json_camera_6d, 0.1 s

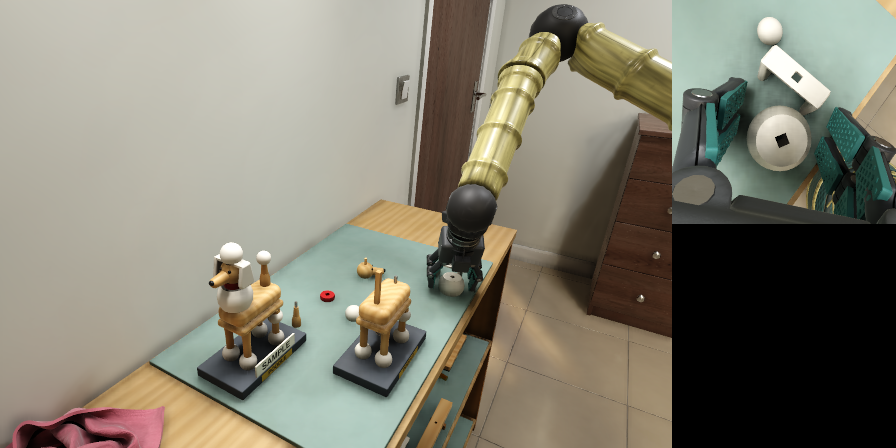R 253 116 980, 5 62 78, 99 6 -11, 74. Camera 549, 2 -91 -42
{"arm": {"position": [0.253, 0.116, 0.980], "rotation": [0.121, -0.780, 0.614, 0.991, 0.064, -0.114], "gripper": 0.074}}

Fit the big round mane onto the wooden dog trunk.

{"arm": {"position": [0.254, 0.115, 0.981], "rotation": [0.122, -0.782, 0.611, 0.991, 0.066, -0.113], "gripper": 0.034}}
